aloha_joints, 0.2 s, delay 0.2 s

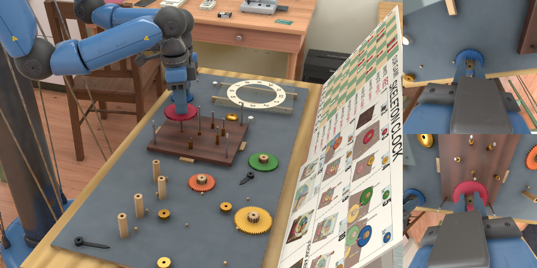R joints -26 10 99 -1 -104 6, 464 -43 103, 8 3 -100, 33 -94 0, 20. L joints -9 -5 103 1 -98 -11, 391 152 27, -1 0 -100, -34 -94 1, 19. Torso joints 801. Base. Camera 822 -965 685, -26 79 -56, 95 31 0
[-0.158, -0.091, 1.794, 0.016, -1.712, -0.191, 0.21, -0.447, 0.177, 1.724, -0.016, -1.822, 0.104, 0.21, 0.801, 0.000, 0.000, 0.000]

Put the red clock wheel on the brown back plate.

[-0.158, -0.092, 1.793, 0.016, -1.712, -0.191, 0.00, -0.445, 0.171, 1.705, -0.015, -1.797, 0.101, 0.00, 0.801, 0.000, 0.000, 0.000]
